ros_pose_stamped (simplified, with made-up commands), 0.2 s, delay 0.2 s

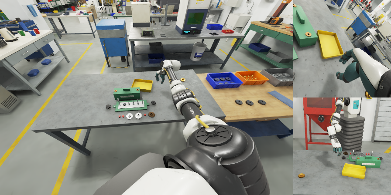R 571 -563 143, 0 0 -100, 100 0 0, 35, tips 15 22 124, 23 72 125, 7 72 125, -10 40 66, -21 39 60. Base. Head -36 47. Camera 57 -52 708, 55 -39 -74, -58 -81 0
pose: {position: {x: 0.5712, y: -0.5632, z: 0.1429}, orientation: {x: 0.708, y: 0.706, z: -0.001, w: 0.000}}
gripper: {position: 0.0354}
thumb: {thumb_x: 0.0146, thumb_y: 0.0215, thumb_z: 0.1241}
index: {index_x: 0.0233, index_y: 0.0719, index_z: 0.1253}
middle: {middle_x: 0.0067, middle_y: 0.0719, middle_z: 0.1251}
ring: {ring_x: -0.0099, ring_y: 0.0400, ring_z: 0.0660}
little: {little_x: -0.0210, little_y: 0.0389, little_z: 0.0599}
base: {forward: 0.0000, left: 0.0000, turn_left: 0.000}
head: {pan: -0.620, tilt: 0.826}

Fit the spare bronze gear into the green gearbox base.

pose: {position: {x: 0.5709, y: -0.5630, z: 0.1433}, orientation: {x: 0.708, y: 0.706, z: 0.000, w: 0.000}}
gripper: {position: 0.0355}
thumb: {thumb_x: 0.0147, thumb_y: 0.0216, thumb_z: 0.1241}
ring: {ring_x: -0.0099, ring_y: 0.0401, ring_z: 0.0660}
little: {little_x: -0.0207, little_y: 0.0388, little_z: 0.0600}
base: {forward: -0.0327, left: -0.0749, turn_left: 0.097}
